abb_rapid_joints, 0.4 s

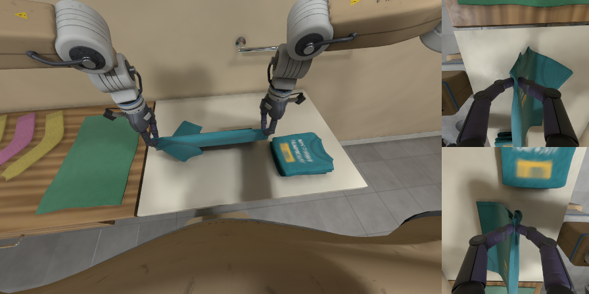R joints 113 23 -115 99 -70 17 -14, 403 -204 970, 0 0 -100, -100 0 0, 0, tips 0 -10 144, 0 7 144. L joints 112 18 -113 97 -71 17 -12, 404 176 971, 0 0 -100, 100 1 0, 0, tips 0 9 144, 0 -7 144. Torso joints 525. Base. Head -7 57. Camera 90 -9 1381, 53 -7 -84, -12 -99 0
T_ROB_R: MoveAbsJ [112.5,22.5,-115.2,99.5,-70.4,16.9,-14.3], vmax, fine, tool0;
T_ROB_R: g_MoveTo 0.4;
T_ROB_R: Set_thumb [0.0,-9.9,143.7];
T_ROB_R: Set_index [0.0,7.1,143.7];
T_ROB_L: MoveAbsJ [111.6,18.0,-113.5,97.1,-70.8,17.2,-11.6], vmax, fine, tool0;
T_ROB_L: g_MoveTo 0.2;
T_ROB_L: Set_thumb [0.0,9.5,143.9];
T_ROB_L: Set_index [0.0,-7.3,143.6];
Set_torso [525.3];
Set_base [0.0,0.0,0.0];
Set_head [-7.0,57.4];

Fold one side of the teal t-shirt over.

T_ROB_R: MoveAbsJ [116.6,23.1,-115.0,102.0,-71.0,20.3,-12.7], vmax, fine, tool0;
T_ROB_R: g_MoveTo 0.0;
T_ROB_R: Set_thumb [0.0,11.1,131.8];
T_ROB_R: Set_index [0.0,-22.7,124.8];
T_ROB_L: MoveAbsJ [116.6,18.2,-114.6,100.1,-70.0,21.2,-9.3], vmax, fine, tool0;
T_ROB_L: g_MoveTo 0.0;
T_ROB_L: Set_thumb [0.0,-11.5,132.0];
T_ROB_L: Set_index [0.0,22.4,124.8];
